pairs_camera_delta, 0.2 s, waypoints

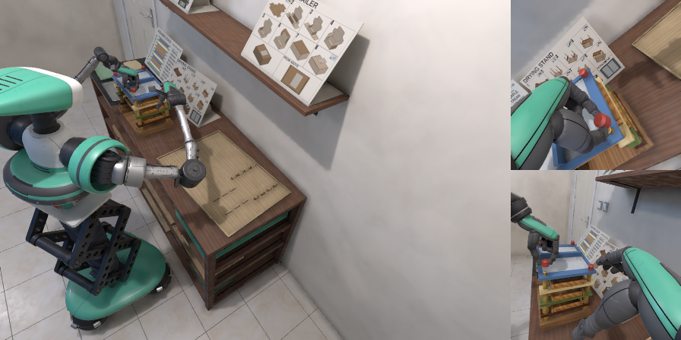R -452 -353 1362, -62 21 75, 8 -94 33, 96, tips 15 -12 123, 21 106 124, 4 106 125, -13 107 122, -28 104 102. L -642 -429 1501, -11 70 71, -80 36 -47, 7, tips 16 -30 124, 16 -60 125, 7 -46 62, -10 -43 56, -22 -42 51. Base. Camera 1191, 12 -68 -72

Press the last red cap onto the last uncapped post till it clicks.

R: position x=-2 y=-1 z=+1 rotation rx=-0.1 ry=+0.0 rz=-0.1 thumb thumb_x=+0 thumb_y=+0 thumb_z=+0 index index_x=+0 index_y=+0 index_z=+0 middle middle_x=+0 middle_y=+0 middle_z=+0 ring ring_x=+0 ring_y=+0 ring_z=+0 little little_x=+0 little_y=+0 little_z=+0 | L: position x=-1 y=-1 z=+1 rotation rx=+0.1 ry=+0.3 rz=+0.0 grip=-7 thumb thumb_x=+0 thumb_y=-10 thumb_z=-2 index index_x=+1 index_y=+10 index_z=-3 middle middle_x=+0 middle_y=+1 middle_z=+1 ring ring_x=+0 ring_y=+0 ring_z=+0 little little_x=+0 little_y=+0 little_z=+0 | base forward=+0 left=+0 turn_left=+0.0
